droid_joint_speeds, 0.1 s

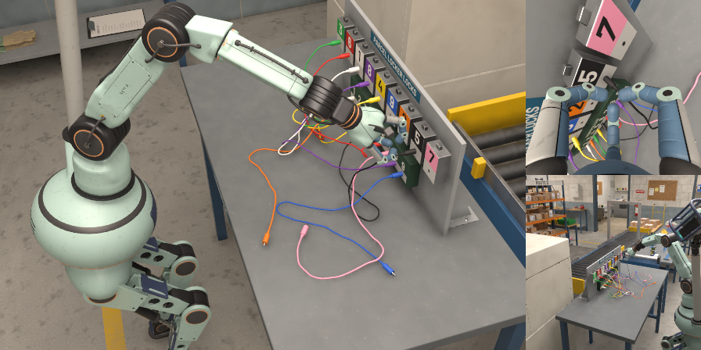R joints 33 24 83 49 30 117, 624 -309 1067, 71 -8 -70, -70 3 -71, 17, tips 0 -16 133, 14 8 132, -14 8 132. Torso joints 218. Base. Camera 71 -1322 2088, 16 70 -70, 96 -28 -6

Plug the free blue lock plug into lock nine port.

[0.04, -0.17, 0.32, -1.00, -0.36, -0.16, 0.88, 0.000, 0.000, 0.000, 0.000, 0.000, 0.000, 0.000, 0.000, 0.000, 0.000, 0.000, 0.000, 0.00]
